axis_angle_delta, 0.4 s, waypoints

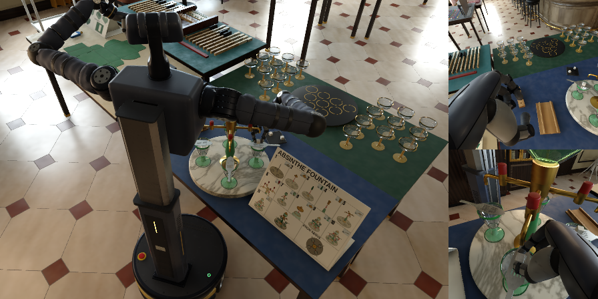R 298 -323 178, -49 -9 -87, -20 98 1, 4, tips 15 32 124, 16 58 126, 7 45 63, -10 42 56, -22 42 51. L 430 280 523, -24 -44 -87, -88 48 0, 13, tips 17 -27 107, 18 -66 108, 6 -44 74, -10 -40 66, -22 -39 60. Base. Camera -812 -451 1193, 69 18 -70, 27 -96 2

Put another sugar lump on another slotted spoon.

right position: -0.1 -0.1 -0.9; rotation: -0.81 0.58 -0.08 0.7; gripper: 0.0; thumb: 0.0 0.3 -0.1; index: 0.0 -0.3 -0.1; middle: 0.0 0.0 0.0; ring: 0.0 0.0 0.0; little: 0.1 -0.1 0.1
left position: 0.0 0.0 0.0; gripper: 1.3; thumb: 0.0 0.1 0.1; index: 0.0 0.0 0.0; middle: 0.0 0.0 0.0; ring: 0.0 0.0 0.0; little: 0.0 0.0 0.0
base: 0.0 0.0 0.0
